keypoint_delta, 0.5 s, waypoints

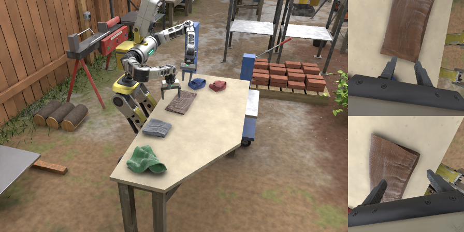R -10 958 1655, 4 100 7, -99 5 -16, 100. L 102 938 1866, -12 92 -37, -94 1 33, 44. Base. Camera 1803, 1 56 83, 100 -1 0

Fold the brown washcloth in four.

R550512539460503554521498428 L567484501494495497494499499
